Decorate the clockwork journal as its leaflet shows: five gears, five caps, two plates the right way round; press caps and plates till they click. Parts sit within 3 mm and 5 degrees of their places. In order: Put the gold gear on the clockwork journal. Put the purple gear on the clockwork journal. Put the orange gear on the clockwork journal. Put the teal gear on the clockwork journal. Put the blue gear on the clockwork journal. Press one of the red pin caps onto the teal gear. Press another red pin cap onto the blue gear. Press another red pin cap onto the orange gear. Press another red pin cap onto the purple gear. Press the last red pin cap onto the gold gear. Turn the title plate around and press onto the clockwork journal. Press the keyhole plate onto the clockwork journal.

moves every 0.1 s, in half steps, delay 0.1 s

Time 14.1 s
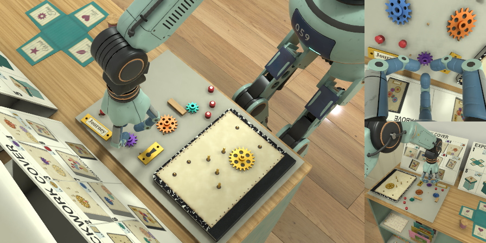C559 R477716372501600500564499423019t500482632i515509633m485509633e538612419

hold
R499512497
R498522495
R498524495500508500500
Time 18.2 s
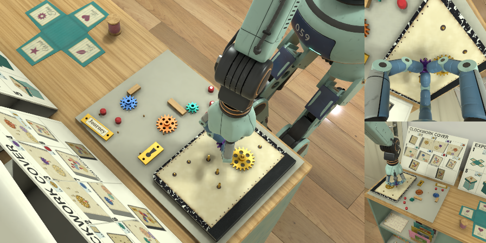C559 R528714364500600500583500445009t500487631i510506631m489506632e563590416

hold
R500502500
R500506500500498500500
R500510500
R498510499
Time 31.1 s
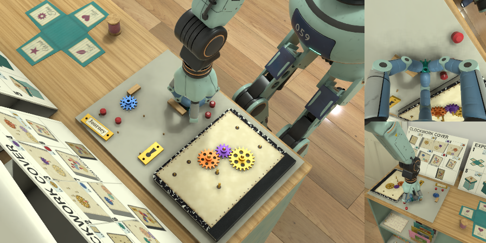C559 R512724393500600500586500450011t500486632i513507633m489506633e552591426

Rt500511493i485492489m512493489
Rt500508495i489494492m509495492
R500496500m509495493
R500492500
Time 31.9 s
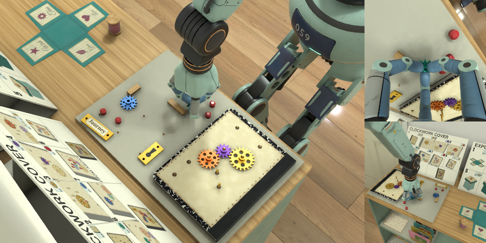C559 R512718392500600500585500448009t500488632i511507632m490506632e554588428

R512462457500534500500
R521474433500550500500
R525486413498562499500i489493492
R527496409498568499500t500509494i488492490m511494491
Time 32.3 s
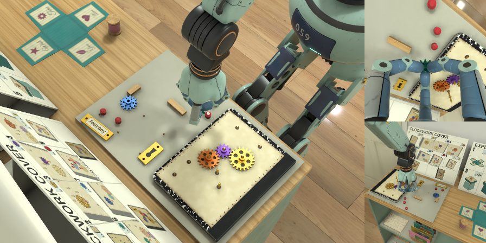C559 R516712379500600500562500422009t500488632i511507632m490506632e558587424

R527500409498572499500t500510493i487491489m513493490
R527500409498570499500i486490488m513492489
R525502417498558499500
R521504431498546499500
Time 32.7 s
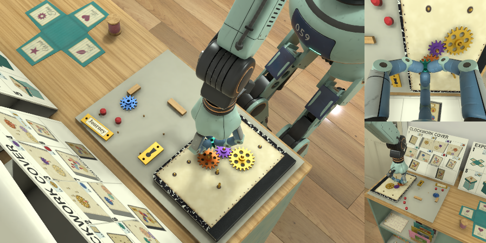C559 R522712360500600500518500402008t500488632i511506632m490506632e560593415

R514508447498532499500
R510512463498518499500
R506510481500508500500
hold
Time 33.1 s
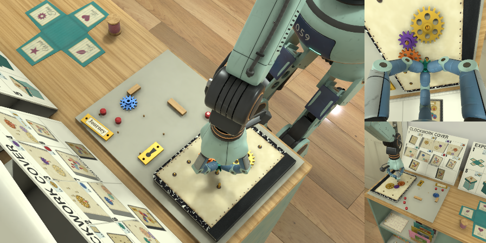C559 R524714352500600501501501400008t500488632i511506632m490506632e561598410

hold
R499498502498500499500
hold
R500500500
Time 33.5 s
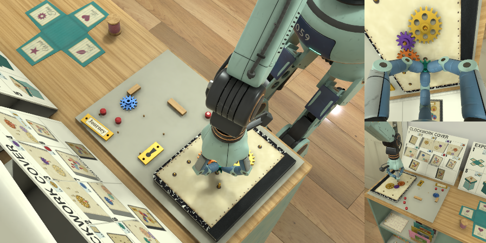C559 R524714352500600500501500400008t500488632i511506632m490506632e561597410

hold
R498504499500504500500
R498508499500506500500
R498510499
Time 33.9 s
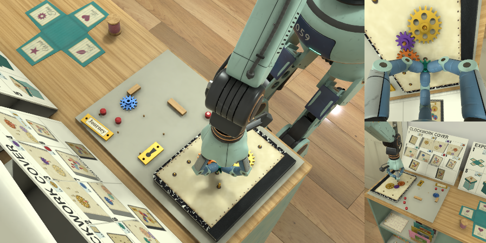C559 R524715352500600500499500400008t500488632i511506632m490506632e560598409

R500510500
R500510500
R500512500
R500512500
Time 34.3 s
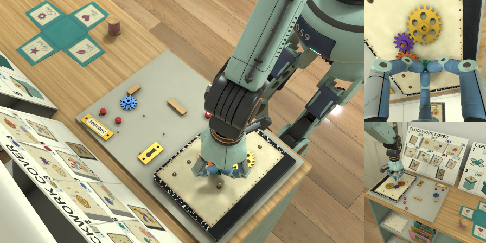C559 R524717352500600500498500400008t500488632i511506632m490506632e560599409

R502512501
R502510501
R502510501
R500512500
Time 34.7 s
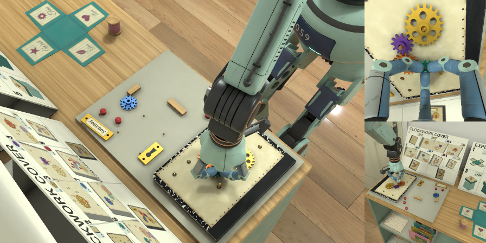C559 R524719352500600500498500400008t500488632i511506632m490506632e559600408

R500512500
hold
hold
Rt500508495i490492492m510494493
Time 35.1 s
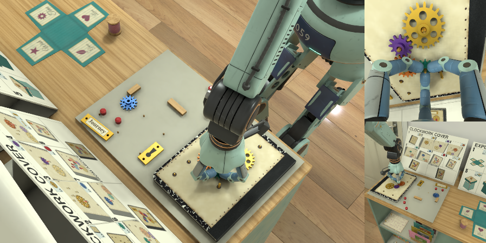C559 R524721352500600500498500400008t500488632i511506632m490506632e559601407

R502498501t500503499i496497498m504498498
Rt500499500i501500500m499500500
R500494500t500496500i503502500m497502500
R500484500t500495500i504502500m496502500
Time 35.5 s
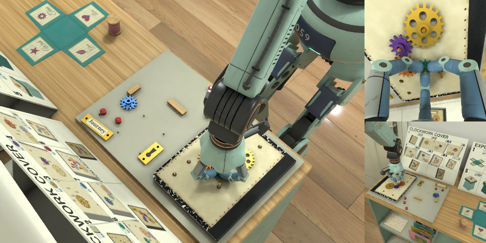C559 R524720352500600500498500400012t500486632i512507632m488506633e559601408

R499474502
R492470508500496500500m497502500
R481470518500492500500t500499500i501501500
R461476533500484500500i501501500
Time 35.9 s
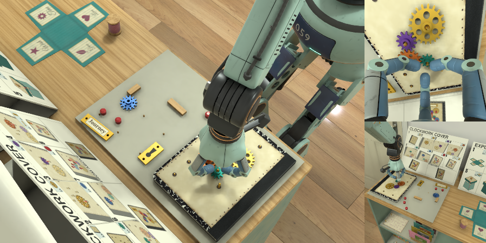C559 R522714353500600500501500400019t500482632i515509632m485508632e560597411

R446486549502476501500
R438494556502470501500
R438498558500468500500
R438500556500468500500
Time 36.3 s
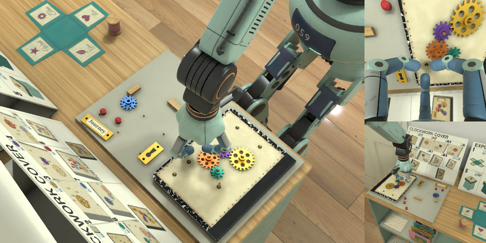C559 R509712365500600500522500402020t500482632i516509632m484509632e555596417

R442500553502466501500
R446500549502466501500
R446500549500466500500
R445500550500466500500
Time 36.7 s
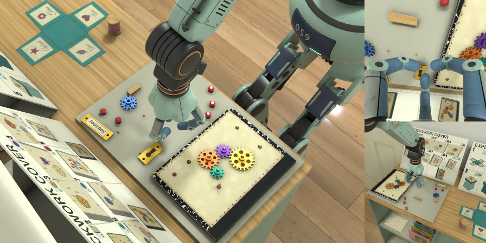C559 R497712376501600500547499412020t500482632i516509632m484509632e549597422

R445500552501468503500
R441500555501468503500
R438500556502468501500
R440504552502472501500
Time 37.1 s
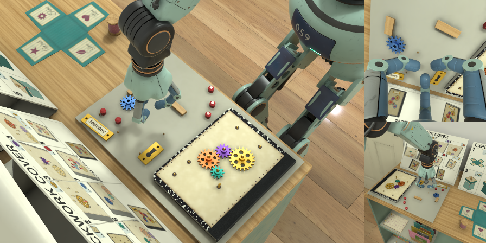C559 R484712387500600500567500426020t500482632i516509632m484509632e543599427

R446510549500476500500
R463516536500484500500
R474520524502490501500
R487512510
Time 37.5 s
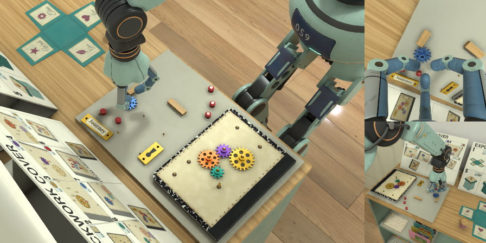C559 R475715396501600500576500435020t500482632i516509632m484509632e538603430

R497504503
R500500500499500502500
hold
hold
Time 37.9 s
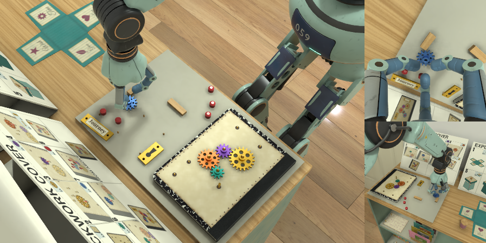C559 R475716396500600500577500436020t500482632i516509632m484509632e538603430

R501512498
R501522498500498500500
R501522498500490500500
R500518500500484500500
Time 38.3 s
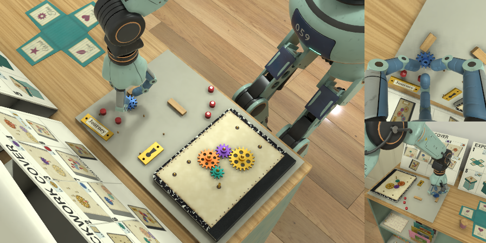C559 R475719396500600500579500438020t500482632i516509632m484509632e537605429

R500520500500488500500
R500522500
R500518500
R500512500
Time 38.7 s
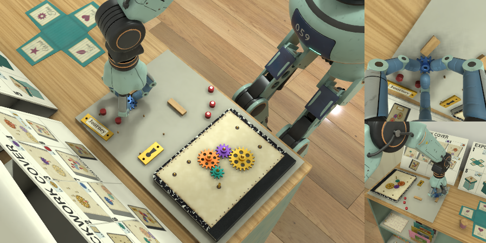C559 R475723396500600500582500442020t500482632i516509632m484509632e536607428

hold
R500502500
hold
hold
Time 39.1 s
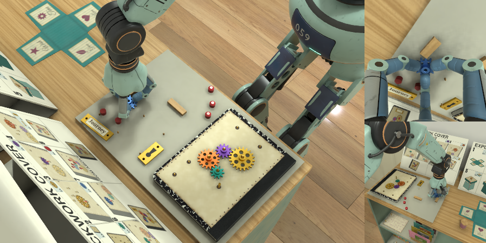C559 R475724396500600500582500442020t500482632i516509632m484509632e535608428

Rt500505501i496498501m504498501
R500500500
Ri496498500
R500502500t500505500i495497500m505497500
Rt500499500i495497500m501500500
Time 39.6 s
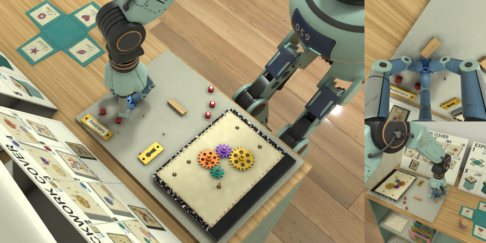C559 R475724396500600500582500442012t500486633i512507633m488507633e535607428

Rt500500499i499499499m501499499
Rt500505496i494496495m507496495
Rt500510493i489494490m513493490
R500498500t500512492i485492488m516491487
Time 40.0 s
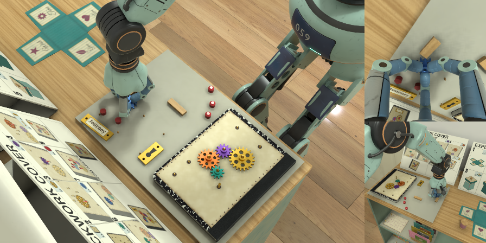C559 R475724396500600500582500442009t500488632i510506632m489506632e535608428

R500494500
R500482500
R501470498
R508458492500498500500
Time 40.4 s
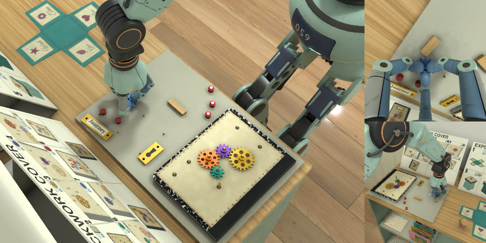C559 R475721396500600500582500442008t500488632i510506632m489507632e536605429

R516454483500494500500
R536462461501492498500
R559476440501490498500
R569486427500488500500
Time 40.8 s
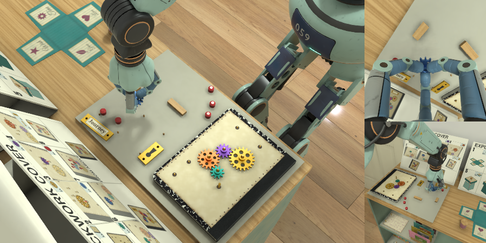C559 R483712388500600500585500447008t500488632i510506632m489507632e543600427

R572496425500484500500
R576500422500482500500
R575500423501484498500
R573500423499484497500
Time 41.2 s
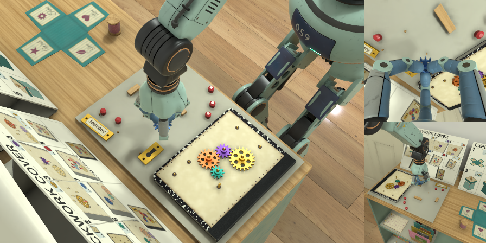C559 R499712371500600501591501458008t500488632i510506632m489507632e550598419

R573500423498484499500
R573500423498484499500
R572500425500484500500
R564502432500488500500
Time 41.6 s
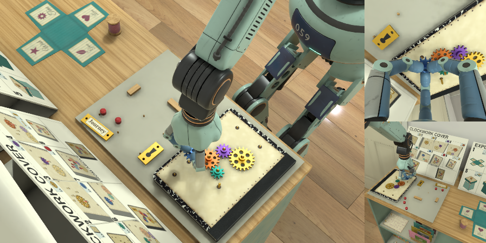C559 R515712355500600501595500469008t500488632i510506632m489507632e557599411

R556504442498492499500
R541508457498494499500
R527512473
R515508485
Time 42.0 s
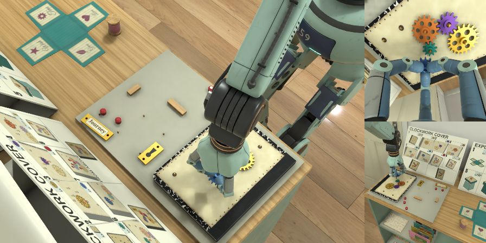C559 R524714345500600500596500473008t500488632i510506632m489507632e561601406

R504502495
hold
hold
Rm514490488
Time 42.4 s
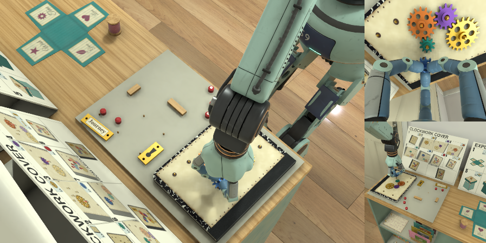C559 R525714344500600500596500473008t500488632i510506632m489507632e561601406

hold
R498504499
R497508501500502500500
R497510501
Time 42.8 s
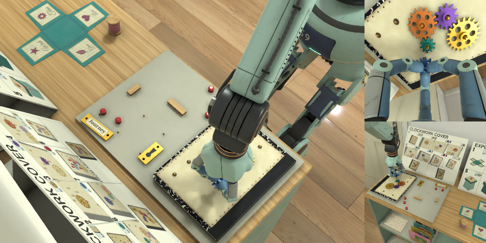C559 R525715344500600500596500473008t500488632i510506632m489506632e561602406

R500512500
R500512500
R500510500
R500510500
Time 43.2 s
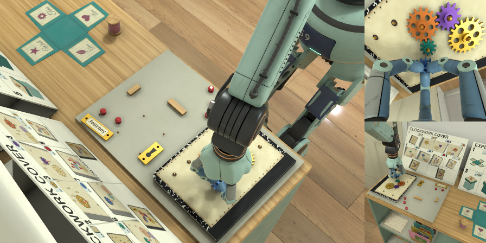C559 R525717344500600500596500473008t500488632i510506632m489506632e560603405

R500512500
R500512500
R500512500
R500510500
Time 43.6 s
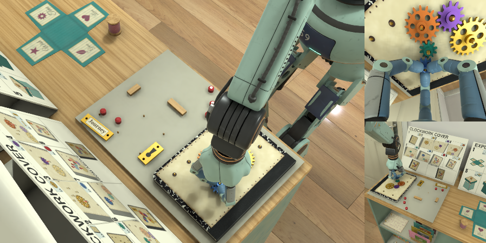C559 R525720344500600500596500473008t500488632i510506632m489506632e560604404

R500510500
hold
R500502500
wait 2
R500500500t500505497i493496495m508495495
R500498500t500500499i499500500m501500500
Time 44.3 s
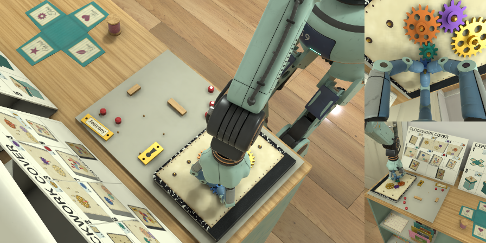C559 R525721344500600500596500473008t500488632i510506632m489506632e560605404

R500496500t500498500i502501500m498501500
R500494500t500496500i504502500m496502500
R500484500t500493500i506504499m494503499
R501474503i506503500
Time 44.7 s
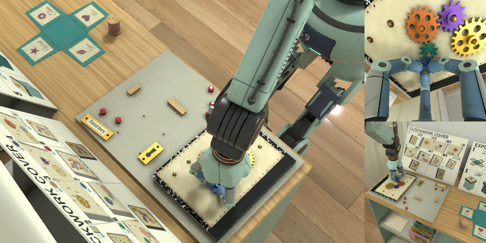C559 R525720344500600500596500473014t500485632i513507632m486508633e560604404

R500466515500498500500m497502500
R499466532500496500500i502501501
R497476562501494498500
R497488586501490498500
